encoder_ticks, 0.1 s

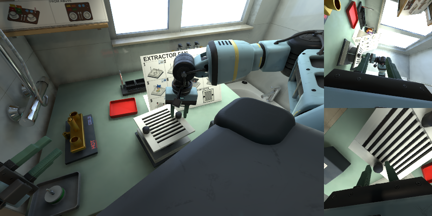R joints 120 71 -120 118 -89 77 86, 374 -368 126, 0 0 -100, 66 75 0, 40. L joints 64 54 -75 123 -103 -1 -102, 423 41 230, 40 -92 0, 0 1 100, 45. Torso joints 508. Base. Head -39 43. Camera 91 -52 558, 57 -46 -69, -63 -78 0
3416,2860,681,3392,1032,2928,3030,40,2775,2661,1195,3451,874,2033,889,45,508,0,0,2048,1606,2541

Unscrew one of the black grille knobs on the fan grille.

3442,2857,661,3395,1038,2927,3335,40,2764,2660,1218,3457,875,2046,885,45,506,0,0,2048,1606,2541
